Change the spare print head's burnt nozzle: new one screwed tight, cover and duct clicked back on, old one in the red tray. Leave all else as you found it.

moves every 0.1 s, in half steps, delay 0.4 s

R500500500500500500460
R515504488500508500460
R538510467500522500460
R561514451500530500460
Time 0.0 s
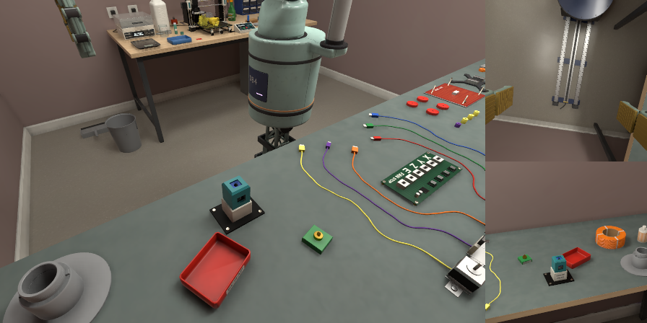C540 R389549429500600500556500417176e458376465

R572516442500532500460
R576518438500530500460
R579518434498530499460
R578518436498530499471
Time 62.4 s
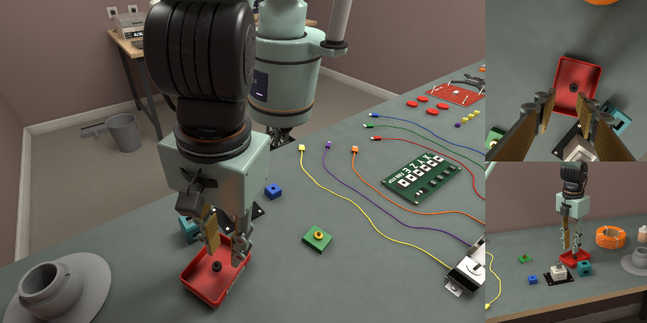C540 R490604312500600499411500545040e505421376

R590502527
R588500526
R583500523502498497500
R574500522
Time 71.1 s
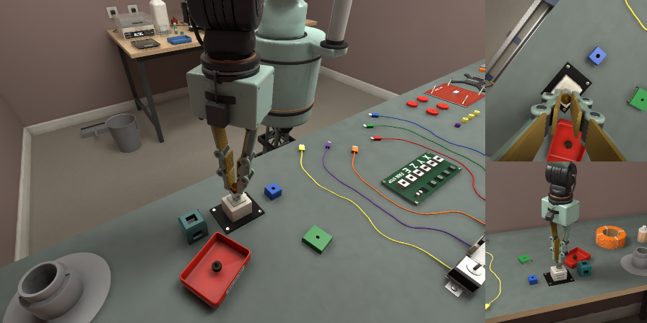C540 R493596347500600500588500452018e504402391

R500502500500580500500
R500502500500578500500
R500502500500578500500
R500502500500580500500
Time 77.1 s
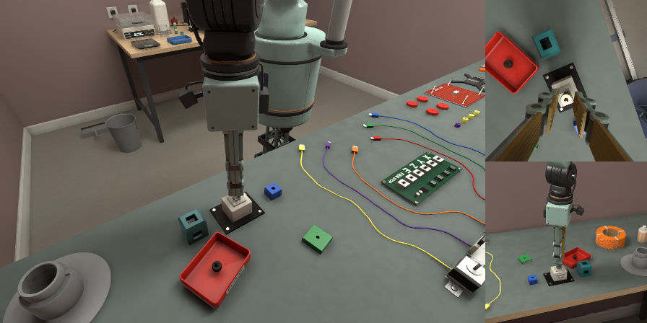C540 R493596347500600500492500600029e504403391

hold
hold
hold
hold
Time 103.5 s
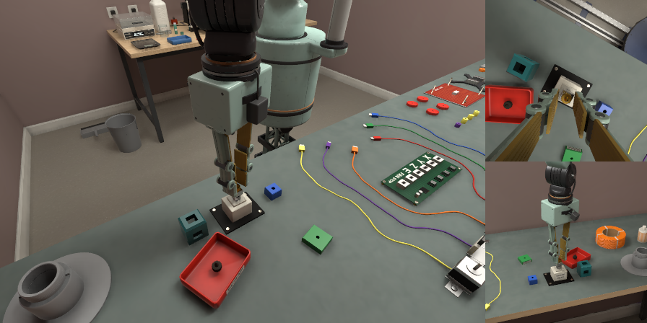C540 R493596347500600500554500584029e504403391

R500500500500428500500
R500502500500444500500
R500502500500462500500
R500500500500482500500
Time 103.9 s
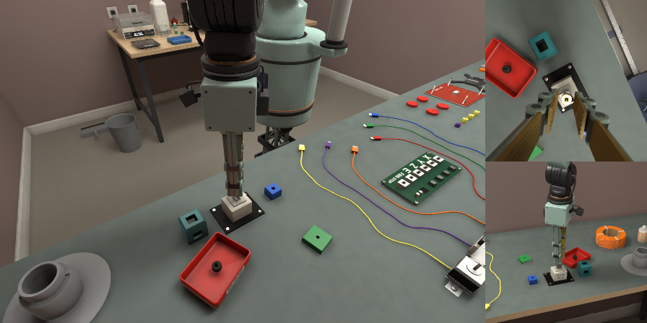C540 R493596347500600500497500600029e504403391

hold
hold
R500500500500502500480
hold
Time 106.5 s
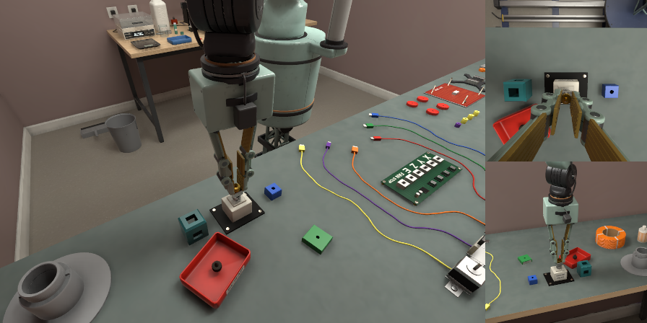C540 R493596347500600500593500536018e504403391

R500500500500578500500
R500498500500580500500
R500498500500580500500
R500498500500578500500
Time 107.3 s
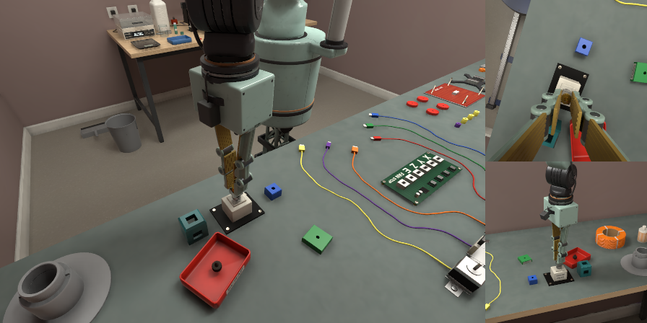C540 R493596347500600500566500424018e504403391

R500498500500578500500
R500498500500580500500
R500498500500580500500
R500498500500578500500
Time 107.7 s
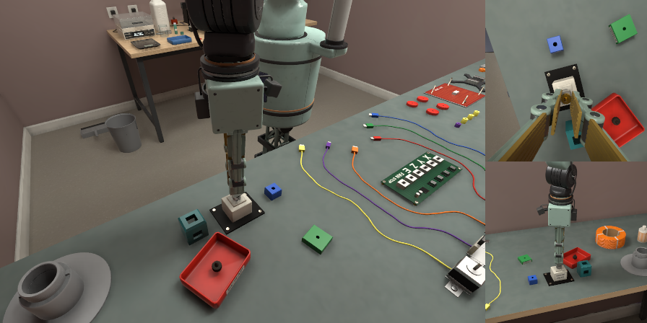C540 R493596347500600500511500401018e504403391

R500498500500578500500
R500498500500580500500
R500498500500580500500
R500498500500580500500
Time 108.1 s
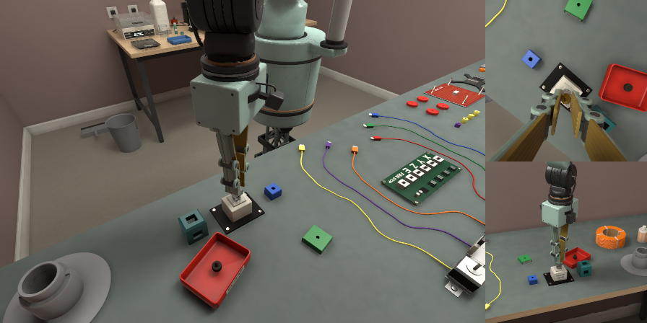C540 R493596347500600500452500412018e504403391

R500498500500560500500
R500498500500528500500
hold
hold
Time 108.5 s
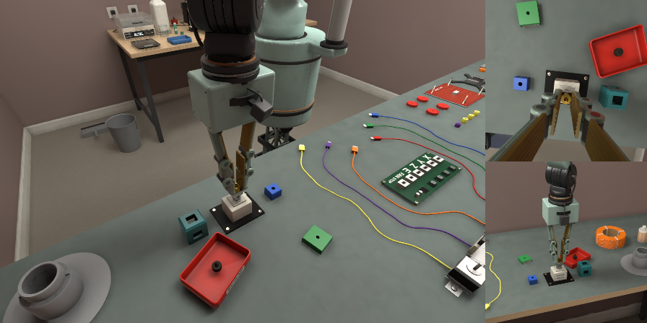C540 R493596347500600500411500454018e504403391

hold
hold
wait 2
R500498500500500500516
hold
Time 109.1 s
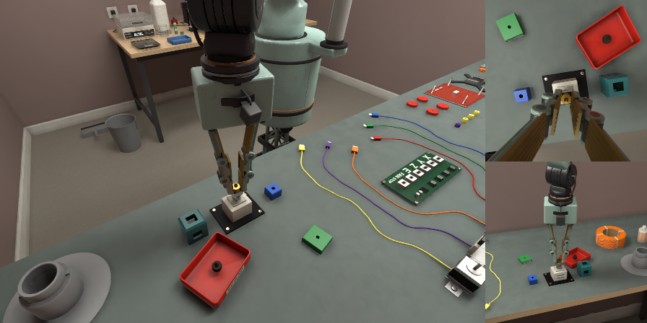C540 R493596347500600500404500473018e504403391

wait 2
R500496500
R500478500
R503464502500500500520
R518462512500494500500
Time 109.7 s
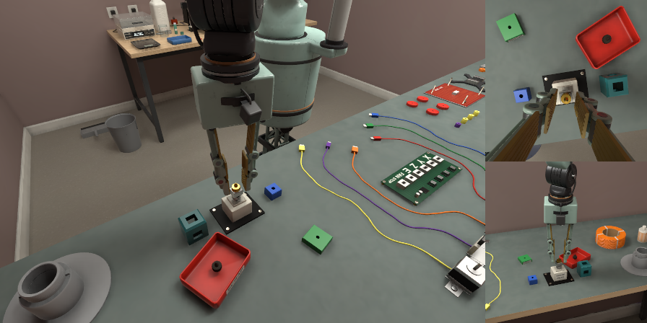C540 R493596347500600500404500473034e504403391

R538472522500486500500
R566486538502484501500
R582498546502484501500
R584512550501484498500
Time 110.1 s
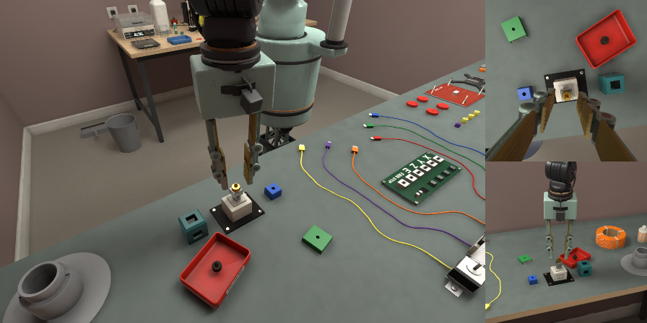C540 R493591347500600500404500472050e505400394

R571530544501484498500
R545560527501484498500
R518582512502484497500
R501574503502486497500
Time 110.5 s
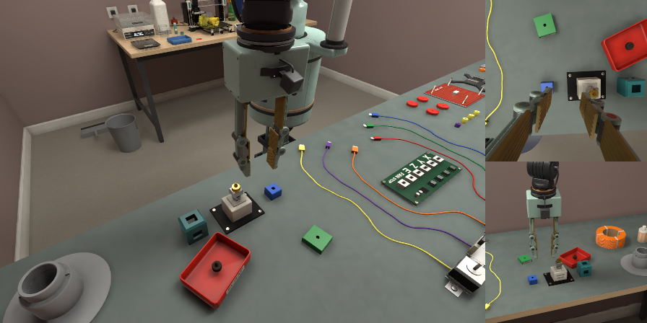C540 R506588354499600499407499462054e514394398

R499552502501488498500
R502526501500492500500
hold
hold
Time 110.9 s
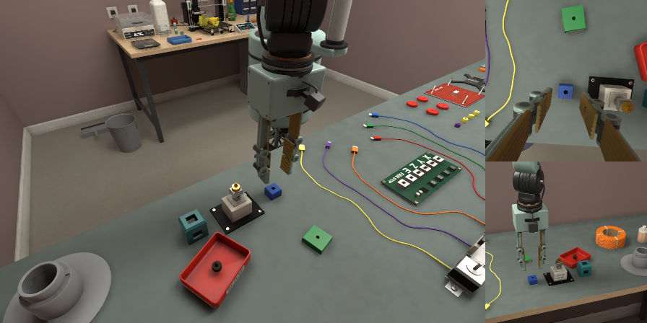C540 R516602361499600500414499450054e520401390

hold
hold
hold
hold
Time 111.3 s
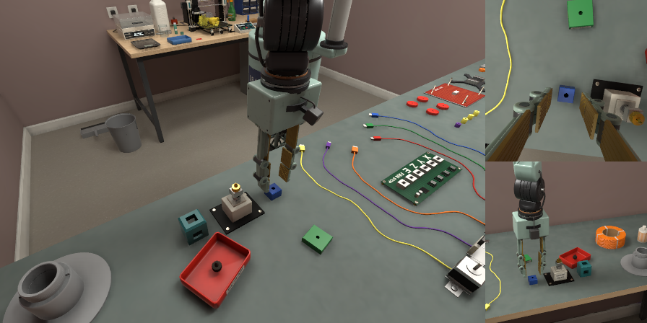C540 R516607361499600500416500446054e520407385

R498502499
hold
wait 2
R500522500
R500544500
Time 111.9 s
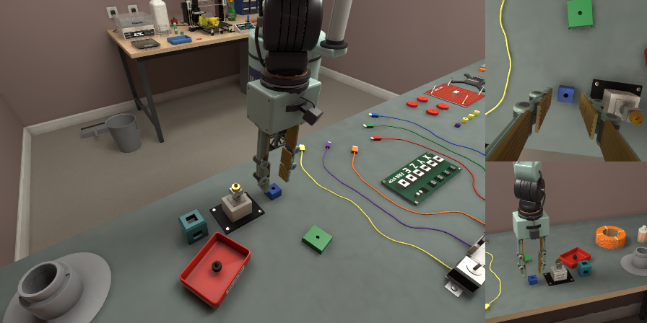C540 R516607361500600500416499446054e519407385

R500546500
R502532501
R500516500
R500506500
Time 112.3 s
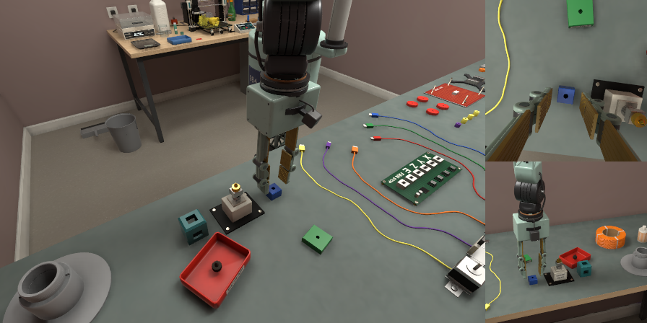C540 R516609361500600500416499446054e519408383

hold
R500498500500500500467
hold
hold
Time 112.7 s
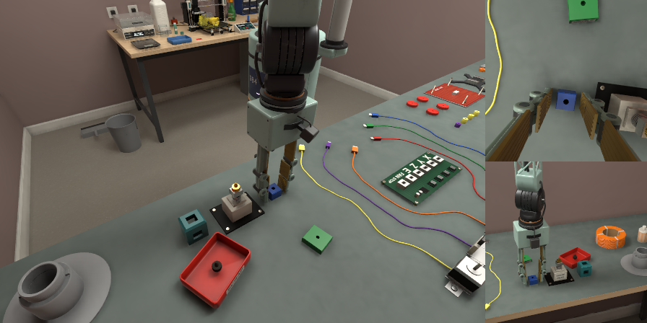C540 R516616361500600500416500446054e519415378

hold
hold
hold
hold
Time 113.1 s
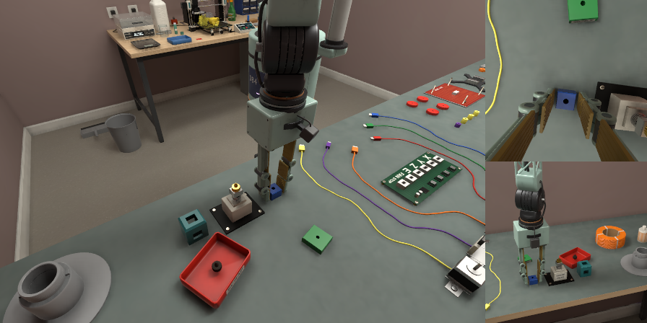C540 R516616361500600500416500446037e519415378

hold
R500484500
R500466500
R501446503
R500434500
R498420499
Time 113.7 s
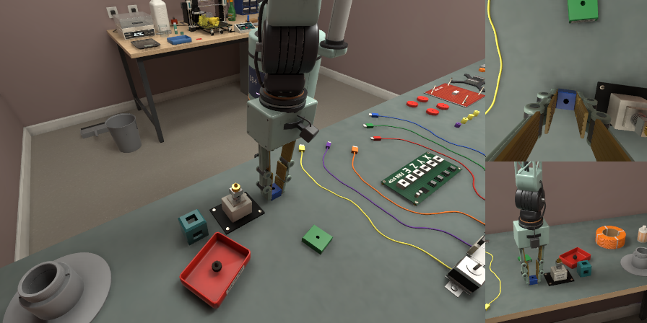C540 R516616361500600500416500446032e519415378

R493414496
R474424485
R454442472
R435468460
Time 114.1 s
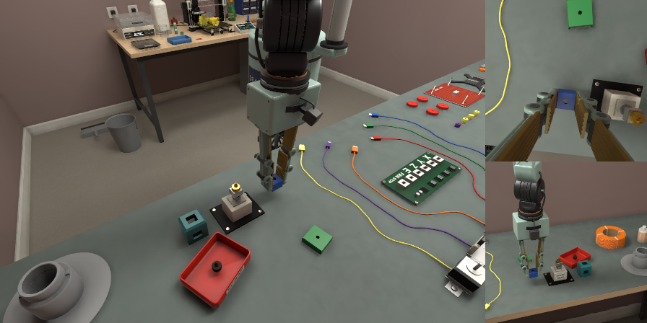C540 R516608361499600499416499446032e519405386

R426488456
R427500457
R438502464
R456506476
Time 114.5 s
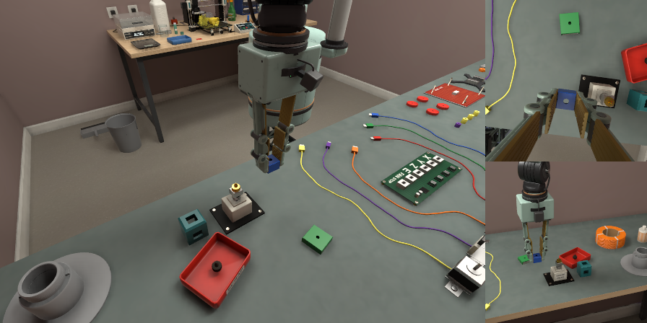C540 R511589358500600500416500446032e517393398

R474512485
R488510492
hold
hold
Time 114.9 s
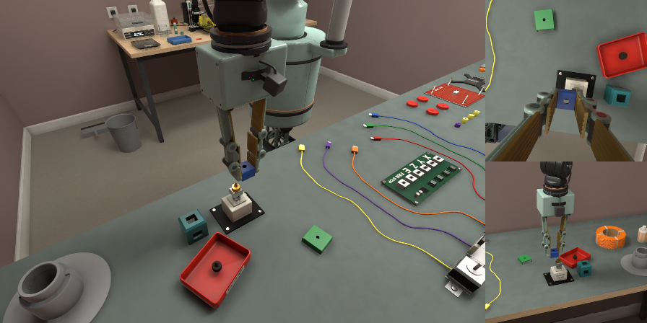C540 R496587349501600501416502446032e507396397

R500504500
R500512500
R500522500
R500528500
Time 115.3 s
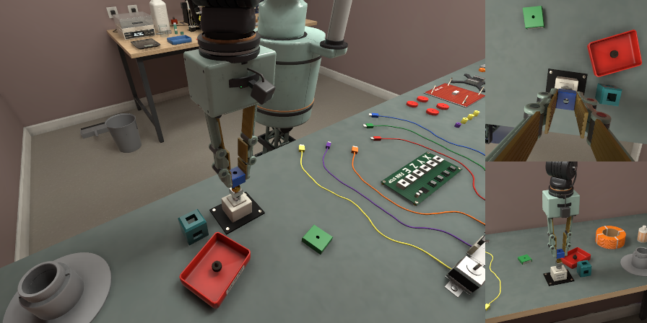C540 R493589347500600500416500446032e505398396

R500530500
R500526500
R500516500
R500506500
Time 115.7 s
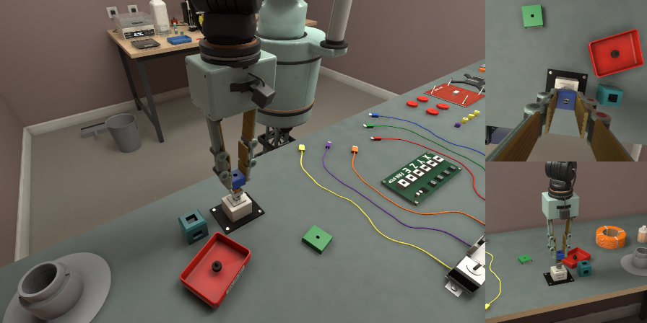C540 R493591347500600500416500446032e505400394

hold
hold
R500510500
R500522500
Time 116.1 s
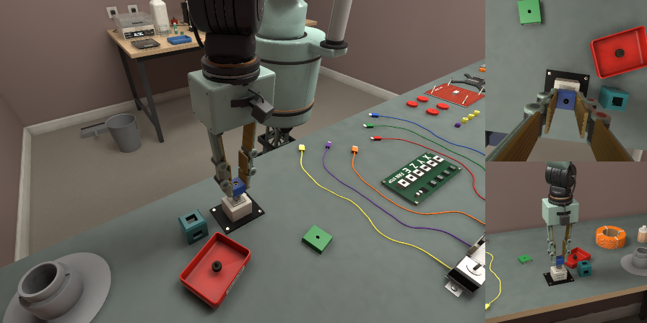C540 R493597347500600500416500446032e504403390

R500528500
R500530500
R500534500
hold
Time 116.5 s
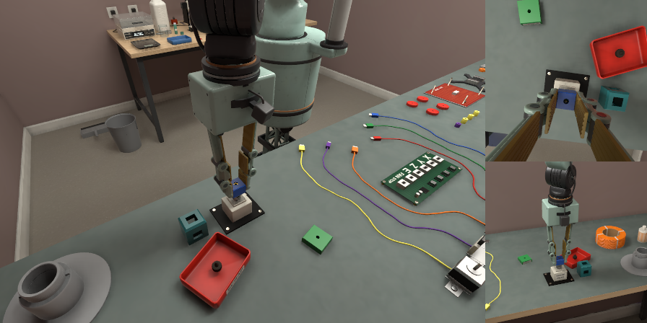C540 R493598347500600500416500446032e504404390

hold
R500514500
R500500500
R500496500
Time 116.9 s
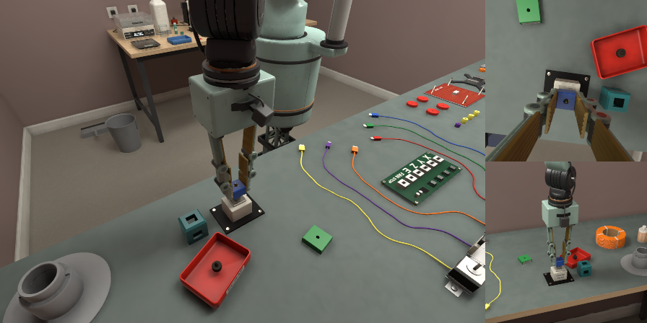C540 R493598347500600500416500446032e504405389

hold
hold
R500496500500500500522
hold
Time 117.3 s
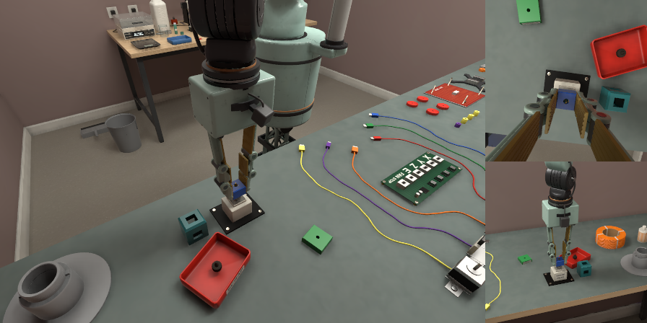C540 R493598347500600500416500446032e504404390

hold
R500498500
hold
hold
R500488500
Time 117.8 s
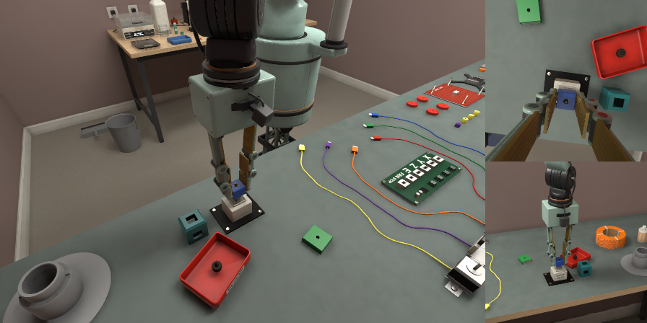C540 R493598347499600500416500446041e504404390

R500464500
R493452496500500500516
R480458490
R459476475
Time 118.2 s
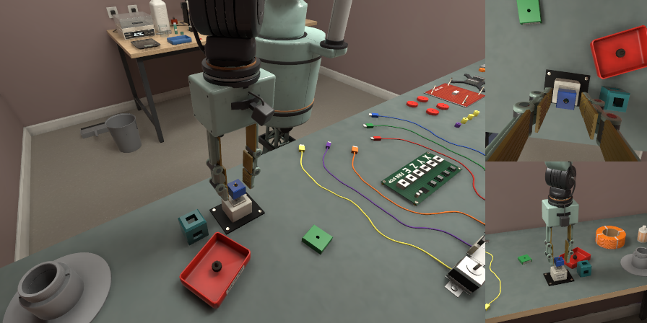C540 R493598347500600500416500446054e504404390

R439490465
R429502456
R424504453
R432516458
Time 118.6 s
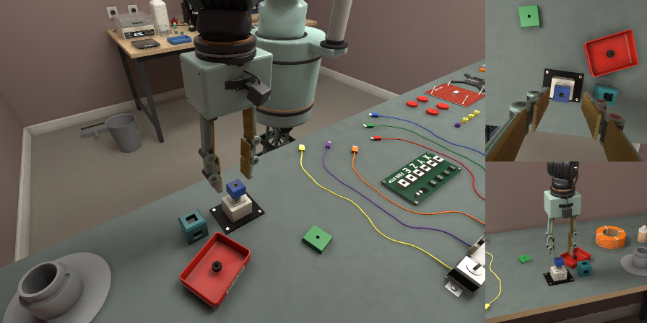C540 R490589345499600500416499446068e504398395

R449540469
R469554482
R488550492
R500534500496500502500
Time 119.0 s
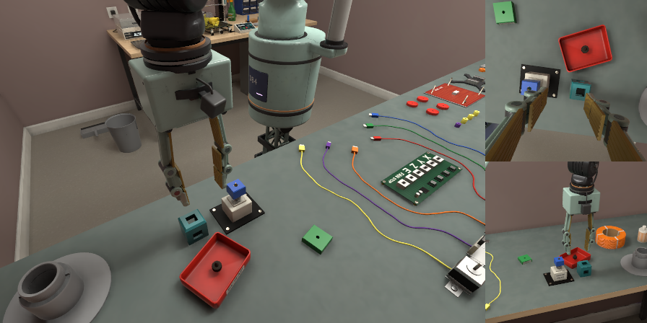C540 R474588335501600501416501446070e496403394

hold
hold
R502500501
hold
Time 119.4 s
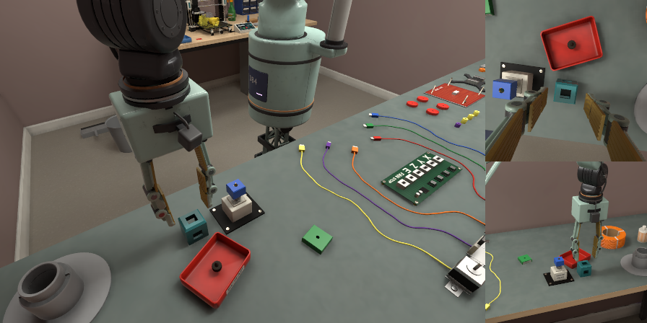C540 R469599332501600501416501446070e489412387

hold
R500528500
R500554500
R500560500
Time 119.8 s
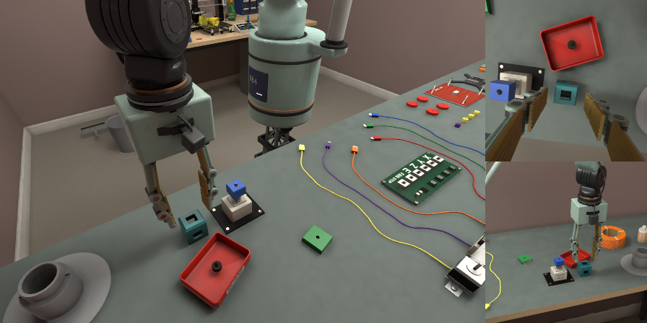C540 R469600332500600500416500446070e489412387

R502540501
R502520501
hold
R500500500
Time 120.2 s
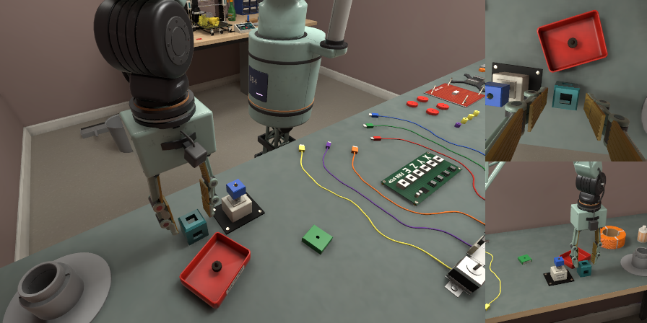C540 R469607332500600500416500446070e488417384

R500500500500500500466
hold
hold
hold
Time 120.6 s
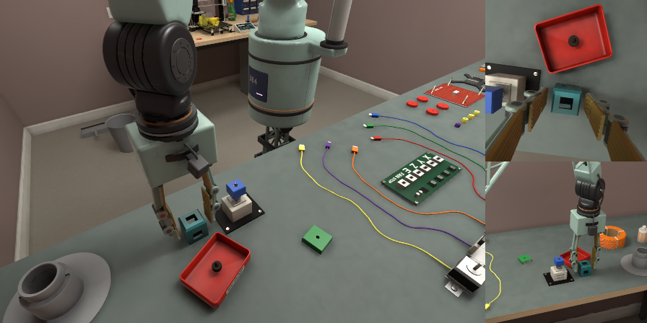C540 R469611332500600500416500446070e487421381

hold
hold
hold
hold
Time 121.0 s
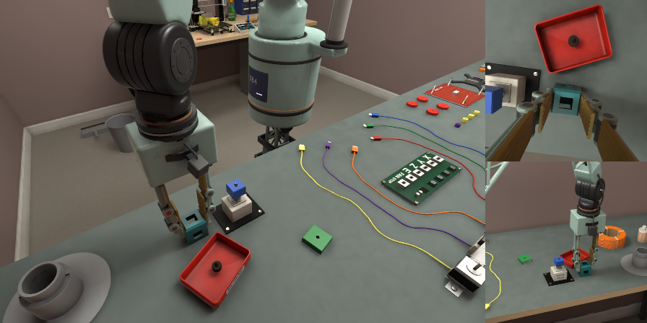C540 R469611332500600500416500446047e487421381

R500484500
R500466500
R500444500
R500430500
R502418501
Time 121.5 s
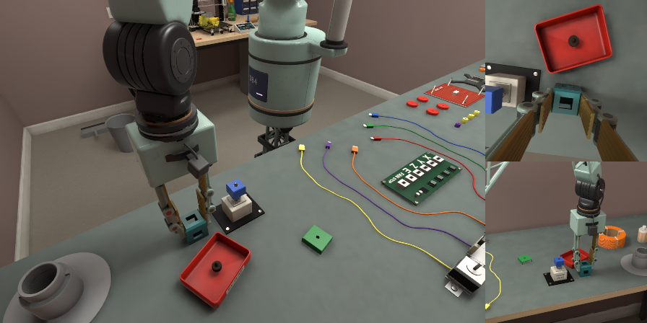C540 R469611332500600500416500446046e487421381

R507414504
R526424515
R547440526
R566468538
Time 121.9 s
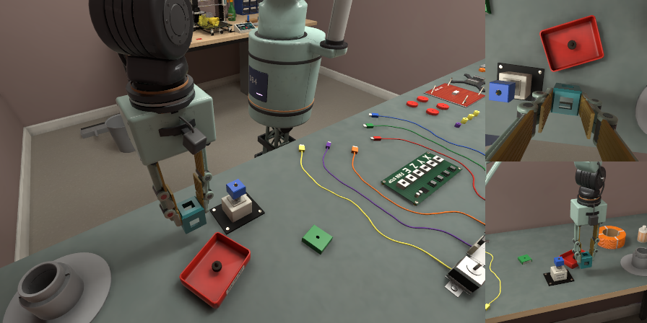C540 R469598332500600499416499446046e489412387

R573488545
R571500541
R561500538
R542508527
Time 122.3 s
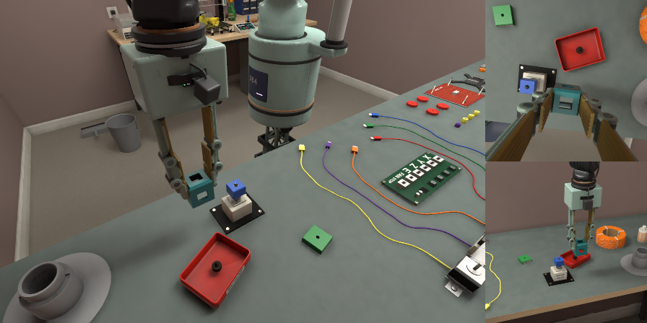C540 R476583336499600499416499446046e496400397

R525512516
R512510508
hold
hold
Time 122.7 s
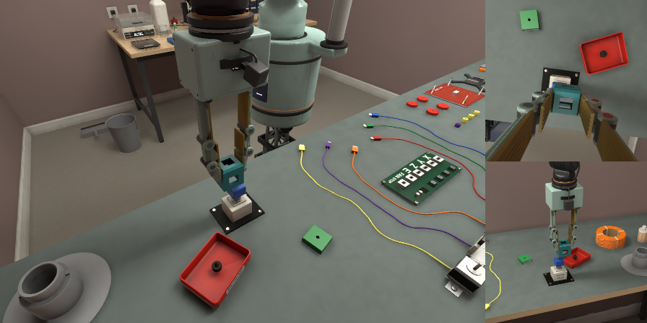C540 R491582346499600499416498446046e505394400

hold
R499504497
R499510497
R501522498
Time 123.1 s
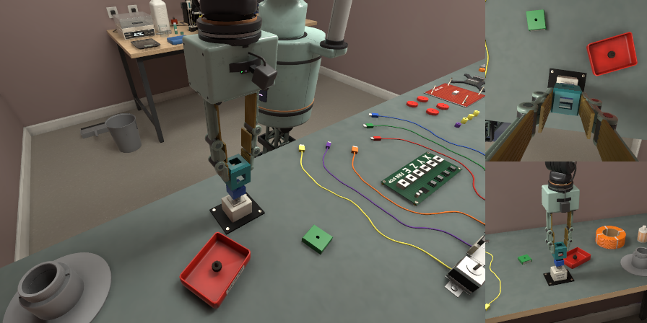C540 R493584347500600500416500446046e506394399

R500530500
R500532500
R500528500
R500516500
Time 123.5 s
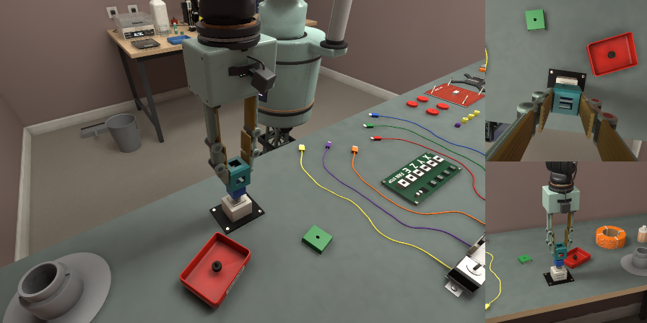C540 R493585347500600500416500446046e506395399

hold
hold
R500500500
R500504500
